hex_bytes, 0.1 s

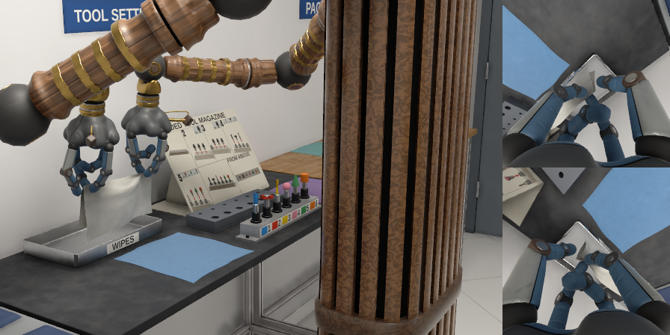R -289 455 1804, -10 99 6, -54 0 -84, 0, tips 0 -39 179, 9 -1 177, 0 -26 113, -9 0 177. L -395 448 1631, -10 99 6, -55 0 -84, 0, tips 0 40 179, 10 -1 177, 0 26 113, -10 0 177. Base. Camera 648, 0 24 97, 100 0 0

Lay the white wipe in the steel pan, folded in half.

7827FD8138017C1800FFF80080080080080080080080080080080080077E7FE8197FB7BE802FFF800800800800800800800800800800800800800800800
